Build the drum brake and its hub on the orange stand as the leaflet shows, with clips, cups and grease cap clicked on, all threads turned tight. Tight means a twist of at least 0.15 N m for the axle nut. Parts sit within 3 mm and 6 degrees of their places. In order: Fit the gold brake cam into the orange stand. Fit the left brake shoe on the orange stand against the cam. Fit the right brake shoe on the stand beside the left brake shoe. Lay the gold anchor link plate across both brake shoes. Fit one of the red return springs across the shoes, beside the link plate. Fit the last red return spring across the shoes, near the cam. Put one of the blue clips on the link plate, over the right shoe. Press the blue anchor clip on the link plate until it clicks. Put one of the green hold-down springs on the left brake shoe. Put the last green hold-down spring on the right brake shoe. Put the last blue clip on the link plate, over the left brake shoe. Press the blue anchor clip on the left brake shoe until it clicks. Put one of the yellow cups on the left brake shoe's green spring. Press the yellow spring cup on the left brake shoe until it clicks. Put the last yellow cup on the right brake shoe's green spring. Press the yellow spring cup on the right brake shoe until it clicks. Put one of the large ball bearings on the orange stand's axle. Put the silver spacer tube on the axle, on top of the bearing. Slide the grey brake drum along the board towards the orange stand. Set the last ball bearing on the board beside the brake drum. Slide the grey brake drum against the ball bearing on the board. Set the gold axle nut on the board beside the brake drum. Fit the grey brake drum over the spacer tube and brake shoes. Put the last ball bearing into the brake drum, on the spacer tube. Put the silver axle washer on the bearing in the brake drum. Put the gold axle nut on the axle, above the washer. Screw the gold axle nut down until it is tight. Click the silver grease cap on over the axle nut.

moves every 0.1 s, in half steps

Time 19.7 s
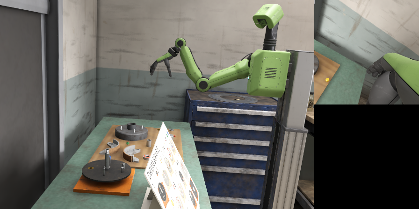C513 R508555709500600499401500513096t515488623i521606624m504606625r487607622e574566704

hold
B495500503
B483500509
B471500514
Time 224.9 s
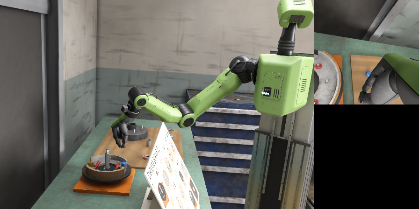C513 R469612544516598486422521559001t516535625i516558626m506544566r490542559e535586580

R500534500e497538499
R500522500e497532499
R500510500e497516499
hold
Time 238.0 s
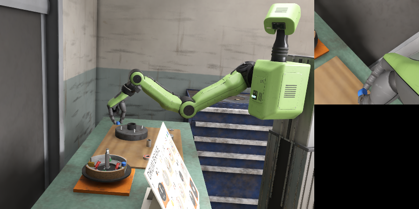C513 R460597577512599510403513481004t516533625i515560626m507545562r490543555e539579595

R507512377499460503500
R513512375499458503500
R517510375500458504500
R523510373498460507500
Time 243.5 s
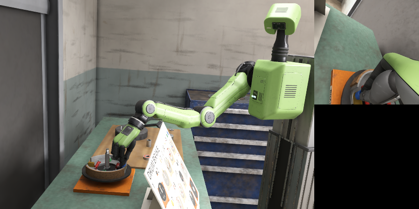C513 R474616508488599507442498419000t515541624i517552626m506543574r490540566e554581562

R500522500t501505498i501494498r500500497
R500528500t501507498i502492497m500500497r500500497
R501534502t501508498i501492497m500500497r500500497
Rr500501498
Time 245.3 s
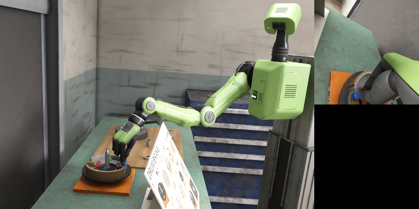C513 R474612509488599506442498419000t514541624i517550625m506545565r490542558e554580562

Rt501508497i501494498
Rt500495501i499511503m500500501r500500499
Rt500473503i498531504m500499505r500499502
Rt498461502i497550499m500500506r500499505
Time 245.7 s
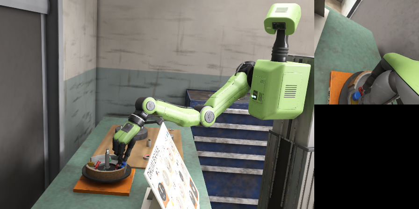C513 R474612509488599506442498419018t514524627i515571629m506544567r490542558e554580562

Rt501460498i499539497m500500504r500499505
Rt502471495i501521496m500498504r500499506
Ri501511497m500499505r500499505
Rm500500504r500499504
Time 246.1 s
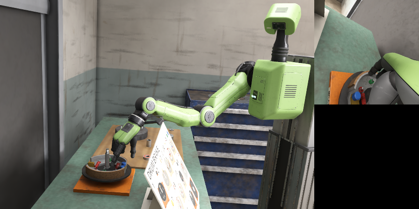C513 R474612509488599506442498419070t515489623i515604624m506543573r490541565e554580562

hold
Ri500499500
Ri500499500
hold
R499494503t500510502i500491502
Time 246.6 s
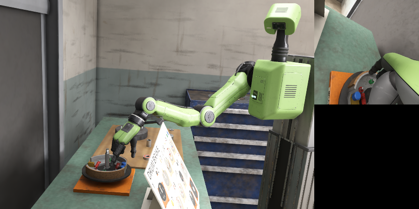C513 R474612509488599506442498419072t515488623i515605624m506543574r490540566e554580562

R491464514501506497500t500516501i500483499
R480436531500514496500t500517497i500484496
R469438564501526491500t500513492i500487488
R462458595500536485500t501513484i501488485
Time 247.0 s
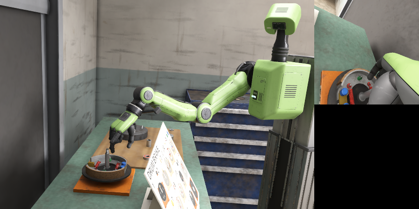C513 R471602516493599508434501425042t516507620i515585619m506543574r490540566e549576564

R458476611499544486500t500510486i501490488
R460492617499546486500t500511491i501490495
R465502619499546487500t500509497i500495499
R468504620499546487500t500503499i500498499m500500499r500500499
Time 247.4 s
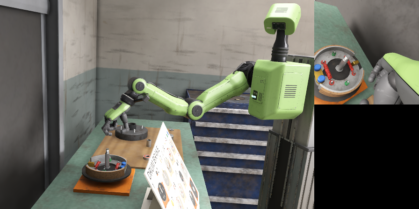C513 R463599541506600507413508452021t516521607i517571608m506543574r490540566e543576576

R470508621500546489500i500497500m500501500
R474508624498546490500t500501500m500500501
R478510625499548492500t501502500m500500501
R483508625500548494500t501500500
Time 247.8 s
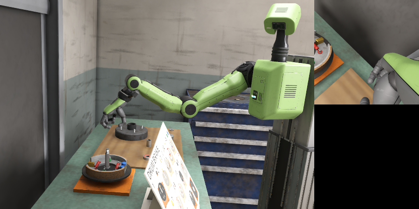C513 R458601567515599501402515485018t516523607i517569608m506544575r490540566e539577590

R487508625500546496500t501503499i501496498m500500498
R492508626500546496500t500502500i500500499m500500499r500500501
R495504624501548497500i500498499r499500500
R500502625501548497500i500502501m500500501r500500501
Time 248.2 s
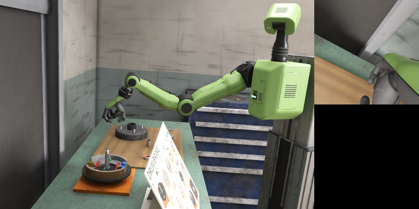C513 R456603593518598495404518520016t517525606i517567607m506544573r490540566e538578604

R504502625502546499500i500501501
R507502626503548501500
R511500625501548502500
R514498623503548503500
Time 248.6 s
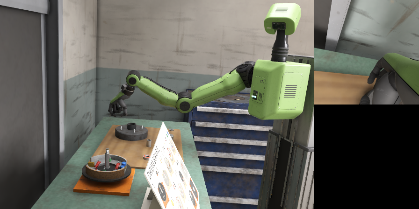C513 R456603620514598489417518553016t517525606i517568608m506544574r490540567e539578619

R519500624504548505500
R522500622505548507500
R526500621505548507500
R528504620506548509500
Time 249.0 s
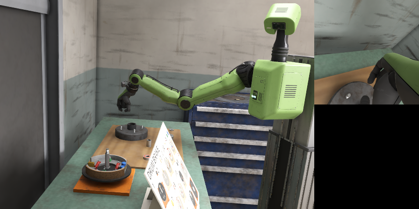C513 R460603647506599488441513580016t517525606i517568608m506544574r490540567e542577633

R530508619506548510500
R533514616506546510500
R536526613509544512500
R537544604510542513500
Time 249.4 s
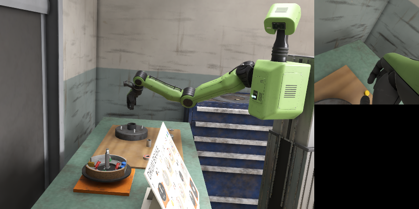C513 R466606672494600493472505596016t517525606i517568608m506544574r490540567e548577645

R535568583509534512500
R531586561506524509500
R525584535504514505500
R517566515501506502500
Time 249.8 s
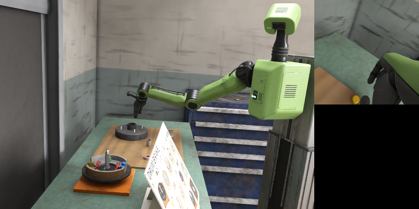C513 R472623687486599499491500600016t517525606i517568608m506544574r490540567e555581650

R510536503500502500500
hold
hold
hold
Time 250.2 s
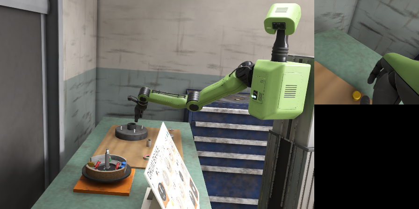C513 R473628687486599499492500600016t517525606i517568608m506544574r490540567e556583650

R491526499500488500500
R482550498500480500500
R486550497500482500500
R495532498501490502500
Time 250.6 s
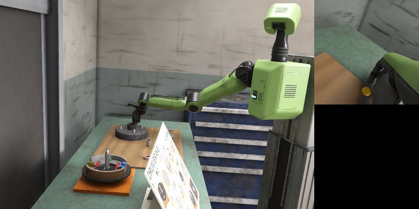C513 R471636687487599497481500598016t517525606i517568608m506544574r490540567e556584648

R500516500
R500504500500498500500
R499502498
Rt500504500i500496500
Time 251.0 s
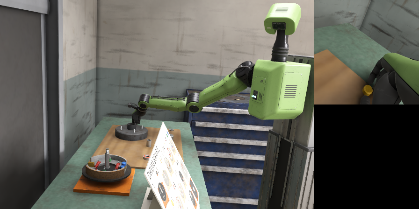C513 R471637687486599497479500598016t516525606i517568608m506544574r490540567e556584648

Rt501505500i500495500
Ri500495500
Ri501495500
Rt500502500
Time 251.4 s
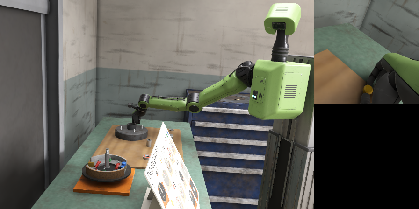C513 R471637687486599497479500598008t517530606i518563608m506544574r490540567e556584648

Rt500502500
Ri499500500
Rt501505498i501494497m500500499r500500498
Rt501511495i502488494m500500497r500500497
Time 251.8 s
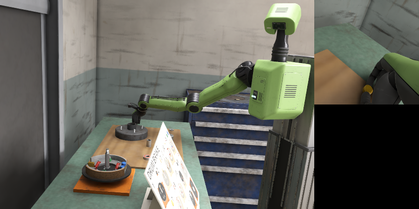C513 R471638687486599497479500598005t518532606i518560607m506544574r490540565e556584648

Rt501511494i502487493r500500497
R500500500t501510496i502489495m500500497r500500497
Rt501508497i502491496m500500497r500500497
Rt500505498i501493498m500500497r500500497
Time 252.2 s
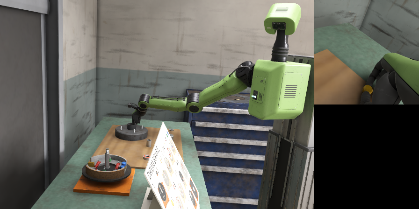C513 R471637687486599497479500598005t518532606i518560608m506544570r490541562e556584648

R500498500t500501499i501497499m500500497r500500497
R500484500500502500500i500497499m500500497
R497464499500504500500t499499500i500499500m500500499r500501500
R490434495500504500500i500498499m500500502r500501502
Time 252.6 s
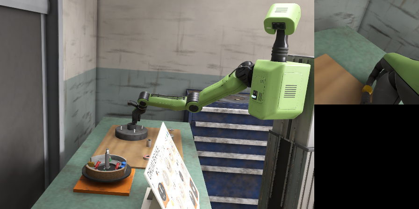C513 R471634687487599498481500598006t518532606i518561608m506544567r490541559e556584648

R482410488500500500500m500500503r500500503
R474402472499492498500t500501499i500497498
R468408452497484497500t500502499r499500500
R458422433497474497500r500500499
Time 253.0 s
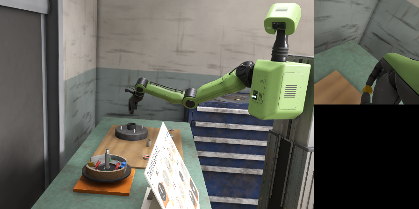C513 R465614681487599496476501597006t517531606i518560608m506544569r490541562e551578648

R451438420497464497500m500500499
R448452411497460499500
R445464405498458501500
R444472402501456502500
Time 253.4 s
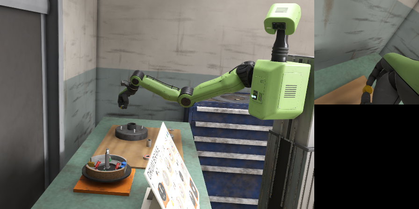C513 R453602659491599491445503584005t517532606i518560608m506544568r490541561e544575639

R447476405501456504500
R458482420501464504500
R468488442501474504500
R483494468
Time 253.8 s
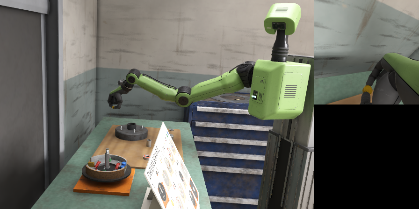C513 R446599645491599491428500569005t517532606i518560608m506544568r490541561e539573630

R494498490501496502500
hold
R499500498
hold
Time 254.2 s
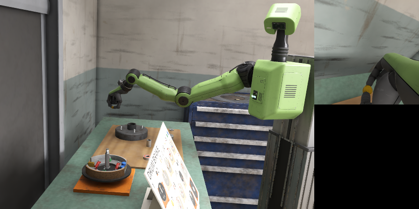C513 R445599643491599491426499568005t517532606i518560608m506544568r490541561e539573629

hold
hold
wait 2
B500500503
R501500497500500500500 B499500511
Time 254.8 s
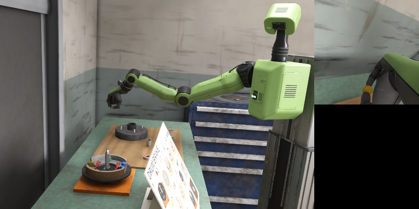C513 R444599642491599490426500567005t517532606i518560608m506544568r490541561e539573629

B497500523
R500500496 B495500535
B493500545
R501498497 B492500554
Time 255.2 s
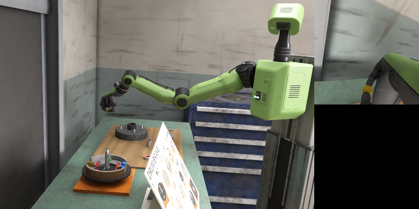C513 R440599620492599489419500558005t517532606i518560608m506544568r490541561e535573619

B492500563
R499500498 B491499570
R499500496500500500500 B490499574
B489499575
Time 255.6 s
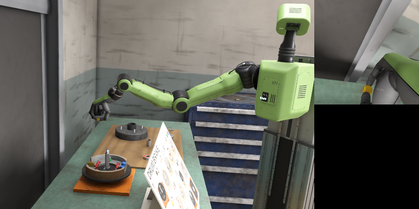C513 R437599576494599487408500540005t517532606i518560608m506544568r490541561e531573598

B489499576
B490499576
B491499573
B491499567
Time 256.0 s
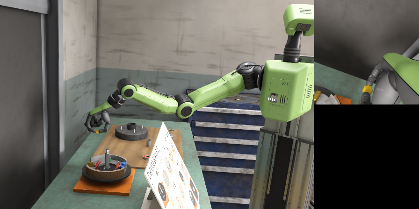C513 R445599532497599487402500518005t517532606i518560608m506544568r490541561e532573574

B491499561
R501498502 B492500553
B494500544
R498500501 B496500533
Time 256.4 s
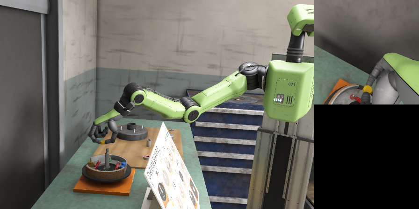C513 R455599507499599486400500504005t517532606i518560608m506544568r490541561e536573557

B498500522
R498500501 B499500510
R499500503
hold
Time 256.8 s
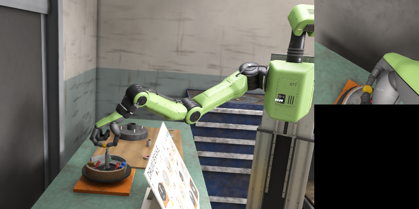C513 R459599500500599487400500500005t517532606i518560608m506544568r490541561e537573553

hold
hold
R502528495
R505556491497500499500
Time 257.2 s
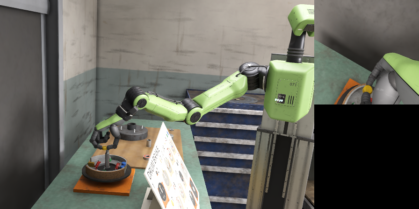C513 R459603499500599486400500500005t517532606i518560608m506544568r490541561e538574553

R502568495
R497562503498502501500
R498552505
R501542502500498500500
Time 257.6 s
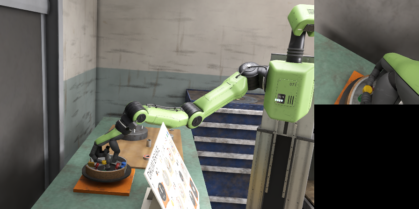C513 R459616500500599485400500501005t517532606i518560608m506544568r490541561e540578554

R500524500
R500506500
hold
hold
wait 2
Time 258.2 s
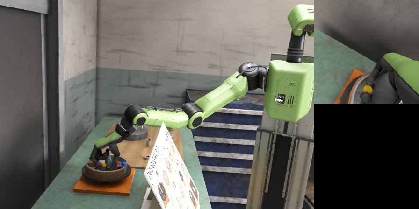C513 R459618500500599486400500500005t517532606i518560608m506544568r490541561e540579554

R500502500498502501500
R500506500
R500514500
R502518499
